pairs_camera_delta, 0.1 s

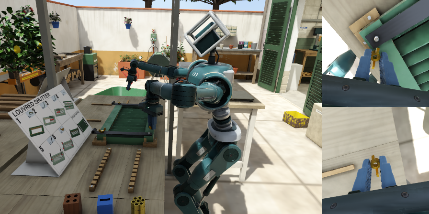R -260 -150 1820, -28 85 45, 7 -45 89, 17. L -45 98 1155, -3 94 33, -68 -26 69, 17. Base. Camera 569, 3 -94 -34

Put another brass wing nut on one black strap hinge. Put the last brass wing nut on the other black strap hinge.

R: position x=+15 y=+5 z=-16 rotation rx=-0.3 ry=-2.7 rz=-4.3 grip=-16 | L: position x=+0 y=+0 z=+0 grip=-16 | base forward=+0 left=+0 turn_left=+0.0
